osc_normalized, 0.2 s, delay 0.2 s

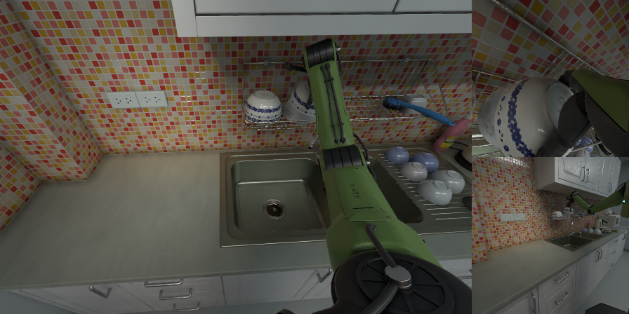R 575 -608 382, 6 -22 -97, 53 -82 21, 96, tips 16 -19 118, 21 123 112, 4 122 115, -12 116 115. Base. Head -29 43. Camera 123 -41 702, 64 -35 -68, -48 -88 0

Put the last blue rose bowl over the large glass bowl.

[0.052, -0.028, -0.034, 0.007, 0.061, 0.084, -1.00, 0.000, 0.000, 0.000, 0.000, 0.000, 0.000, 0.000, 0.000, 0.000, 0.000, 0.000, 0.000, 0.000, 0.000, 0.000, 0.000, 0.000]
